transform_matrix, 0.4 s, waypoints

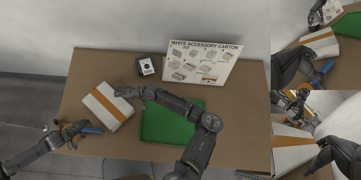R 510 -82 166, 15 28 -95, 28 91 31, 81, tips 13 -11 103, 18 89 104, 4 90 105, -10 90 102, -23 87 86. L 361 147 134, -17 -22 -96, -85 53 3, 54, tips 13 -6 104, 18 -73 105, 3 -73 105, -10 -74 103, -23 -75 92. Base. Camera 237 -105 1066, 32 -5 -95, -17 -99 0
right matrix: -0.949 0.280 0.147 0.510 0.312 0.909 0.277 -0.082 -0.056 0.308 -0.950 0.166; gripper: 0.081; thumb: 0.013 -0.011 0.103; index: 0.018 0.089 0.104; middle: 0.004 0.090 0.105; ring: -0.010 0.090 0.102; little: -0.023 0.087 0.086
left matrix: -0.504 -0.846 -0.174 0.361 -0.819 0.532 -0.216 0.147 0.276 0.034 -0.961 0.134; gripper: 0.054; thumb: 0.013 -0.006 0.104; index: 0.018 -0.073 0.105; middle: 0.003 -0.073 0.105; ring: -0.010 -0.074 0.103; little: -0.023 -0.075 0.092
base: 0.000 0.000 0.000

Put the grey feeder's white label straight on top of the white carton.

right matrix: -0.949 0.280 0.148 0.512 0.312 0.909 0.277 -0.093 -0.056 0.309 -0.949 0.168; gripper: 0.075; thumb: 0.013 -0.004 0.105; index: 0.018 0.081 0.106; middle: 0.004 0.082 0.105; ring: -0.010 0.083 0.102; little: -0.024 0.079 0.090
left matrix: -0.432 -0.902 -0.029 0.401 -0.880 0.428 -0.205 0.141 0.197 -0.063 -0.978 0.144; gripper: 0.033; thumb: 0.013 -0.018 0.104; index: 0.018 -0.065 0.105; middle: 0.003 -0.068 0.105; ring: -0.010 -0.065 0.103; little: -0.023 -0.067 0.092
